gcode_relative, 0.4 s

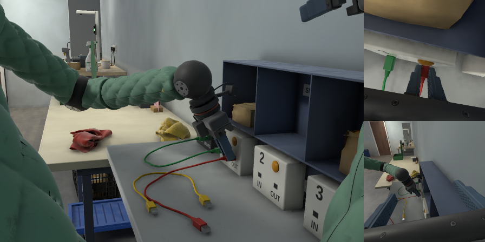R 603 -311 374, 34 93 -16, 93 -31 20, 110. L 683 65 51, 45 -8 -89, -18 -98 -1, 14. Camera 174 -656 327, 46 86 -22, 89 -46 1

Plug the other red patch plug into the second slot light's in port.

T1 G91 G1 X-0.6 Y0.0 Z0.1
T2 G91 G1 X-2.6 Y0.7 Z1.3 A0.1 B0.0 C-0.4 S33.7
